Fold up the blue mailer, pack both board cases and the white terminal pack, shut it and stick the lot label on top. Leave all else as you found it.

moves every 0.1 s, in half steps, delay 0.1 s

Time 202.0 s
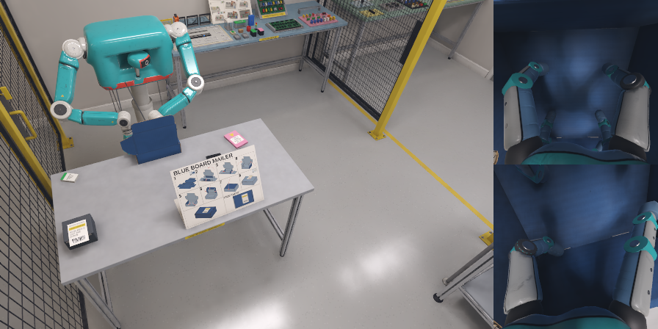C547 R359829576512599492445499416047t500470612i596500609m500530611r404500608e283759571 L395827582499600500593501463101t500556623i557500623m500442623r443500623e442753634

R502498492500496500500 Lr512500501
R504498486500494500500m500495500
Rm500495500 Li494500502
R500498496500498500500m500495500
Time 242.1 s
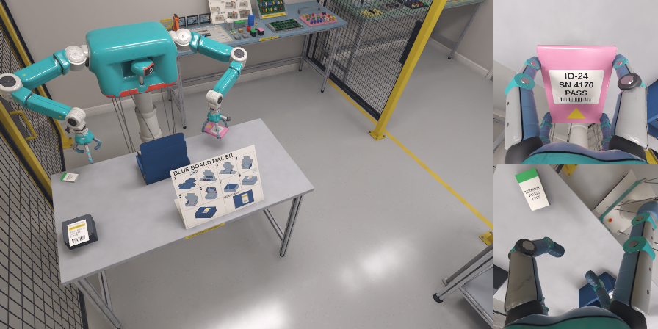C547 R318793537500600499591500542046t500471611i596500609m500530611r405500610e252711550 L469801597499600500534501406124t500570623i567500624m500433624r431500623e500725659

L404496472502462499500t499488503i483505503m497519503r525505504
L402496473500462500500t499488503i483505503m497519503r525505504
L402496473500462500500t499488503i483505503m497519503r525505504
L403496470500462500500t499488503i483505503m497519503r525505504
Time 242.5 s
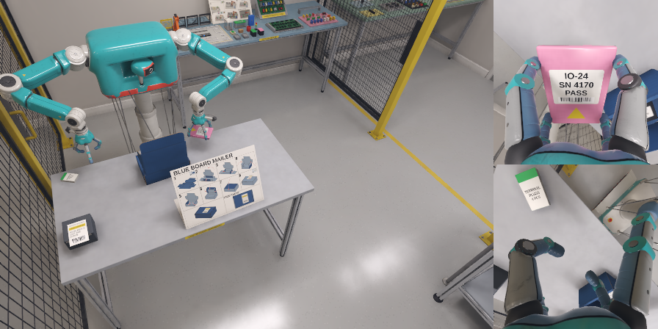C547 R318793537500600499591500542046t500471611i596500609m500530611r405500610e252711550 L448800590499600501559501419124t500570623i567500624m500433624r431500623e494732644

L405496466499462498500t499488503i483505503m497519503r525505504
L408496460500464500500t499487503i483505503m496519503r525505504
L413498448500466500500t499487503i483505503m496519503r525505504
L419500438500470500500t499487503i483506503m496518503r525506504
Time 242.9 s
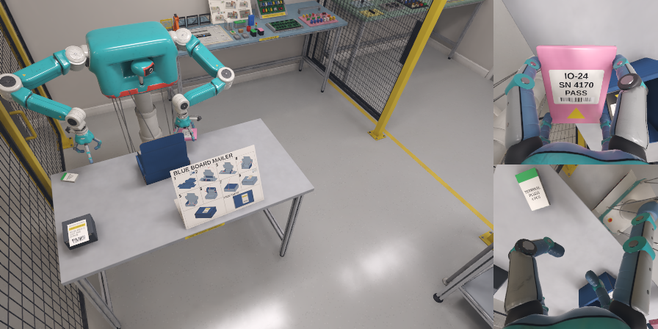C547 R318793537500600499591500542046t500471611i596500609m500530611r405500610e252711550 L427800583499600501579501439124t500570623i567500624m500433624r431500623e482740630

L422502431500472500500t499487503i484506503m496518503r526506504
L425502428498472501500t499487503i484506503m496518503r526506504
L429502423497472499500t499487503i484506503m496518503r526506504
L441504420499474498500t499487503i484506503m496518503r525506504
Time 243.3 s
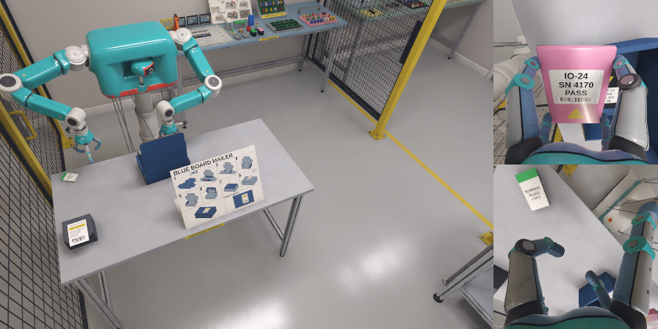C547 R318793537500600499591500542046t500471611i596500609m500530611r405500610e252711550 L410801568499600501590502457124t500570623i567500624m500433624r432500623e465743616

L469510412500482500500t499487503i484506503m496518503r525506503
L497522412t499487504i484506503m496518504r525506504
L510552437t499487504i484506503m496518504r526506504
L510578469t499486504i484506503m496518504r525506504
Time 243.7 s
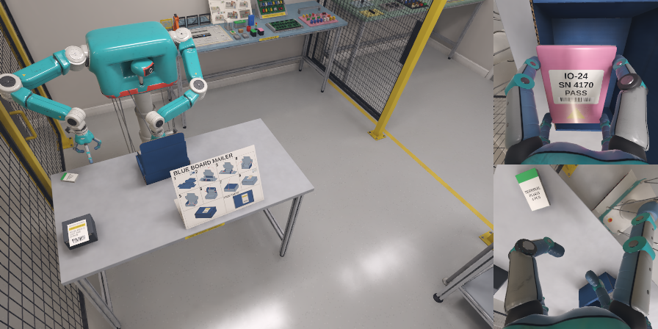C547 R318793537500600499591500542046t500471611i596500609m500530611r405500610e252711550 L403804550499600502595501470124t500570623i567500624m500433624r432500623e447741606

L504578491497502499500t499486503i484506503m496518504r525506504
L503560501t499486503i484506503m496518503r525506504
L501530502t499486503i485506503m496518503r526506504
Lt499487503i485506503m496518503r526506504
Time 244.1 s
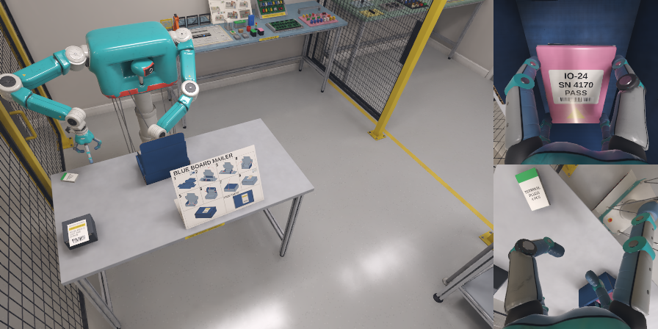C547 R318793537500600499591500542046t500471611i596500609m500530611r405500610e252711550 L404820546499600501595501469124t500569624i567500624m500432624r432500623e438745606

Lt499487503i485507503m496517504r525507504
Lt499486503i485507503m496517504r525507504
Rt500499500i501500499 Lt499486503i485507503m496517504r525507504
Rt500495505i498500502m500505505r501500501 Lt499486503i485507503m496517503r527507503
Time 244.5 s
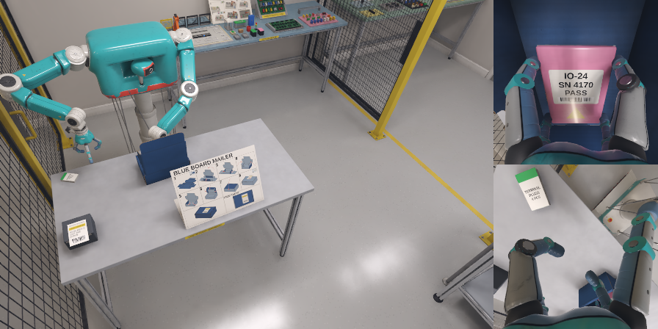C547 R318793537500600499591500542046t500471611i596500609m500530611r405500610e252711550 L404821546499600501595501469124t500569624i567500624m500432624r432500624e437746607

Rt500485510i490500507m500518511r509500506 Lt499487503i485507503m496517503r527507503
Rt500470513i482500512m500533513r517500511 Lt499487503i485507503m496517503r526507503
Rt500463508i480500512m500537508r520500512 Lt499486503i485507503m496517503r525507504
Ri485500508m500527502 Lt499486503i485507503m495517503r525507503
